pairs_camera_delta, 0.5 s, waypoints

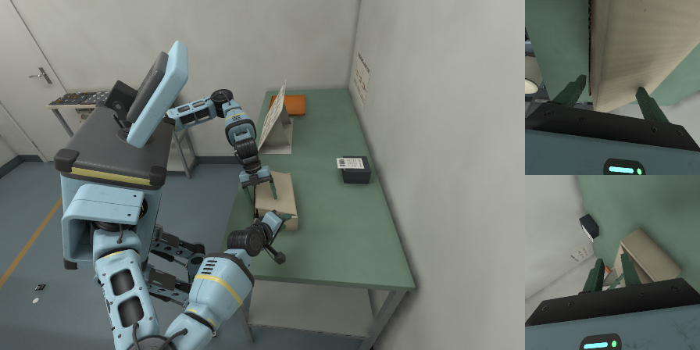R 73 153 811, 57 -11 81, -40 83 39, 30. L 0 92 959, 28 91 32, 96 -23 -18, 90. Base. Camera 802, -8 -76 -64

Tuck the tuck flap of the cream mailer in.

R: position x=+0 y=+0 z=+0 | L: position x=-3 y=+11 z=+9 rotation rx=-0.1 ry=-5.7 rz=+6.7 grip=-1 | base forward=+0 left=+0 turn_left=+0.0
